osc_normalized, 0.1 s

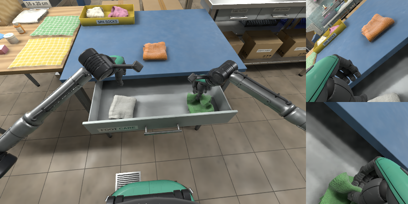R 531 -260 736, -17 -1 -98, 98 7 -17, 5, tips 16 30 126, 20 51 122, 5 50 119, -12 54 121, -28 49 110. L 553 79 855, 15 -2 -99, -98 9 -15, 37, tips 15 -21 124, 21 -72 125, 4 -73 125, -12 -73 122, -28 -75 109. Base. Head -5 47. Camera 136 -13 1267, 57 -5 -82, -8 -100 1

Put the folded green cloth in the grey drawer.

[0.017, 0.002, -0.034, -0.002, 0.022, 0.001, 1.00, 0.000, 0.000, 0.000, 0.000, 0.000, 0.000, 0.000, 0.000, 0.000, 0.000, 0.000, 0.000, 0.000, 0.000, 0.000, 0.000, 0.000, 0.000, 0.000, 0.000, 0.000, 0.23, 0.000, 0.000, 0.000, 0.000, 0.000, 0.000, 0.000, 0.000, 0.000, 0.000, 0.000, 0.000, 0.000, 0.000, 0.000, 0.000, 0.000, 0.000, 0.000, 0.000]
